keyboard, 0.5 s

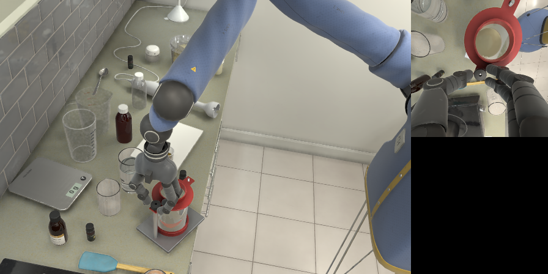R -57 944 794, 0 100 -1, 94 0 -34, 26, tips 0 -25 176, 15 23 178, -15 23 178. Base. Camera 2022, 6 66 75, 100 -8 0

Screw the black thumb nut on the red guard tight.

> x23 thumb 0 17 -7 index 0 -14 -5 middle 0 -13 -4
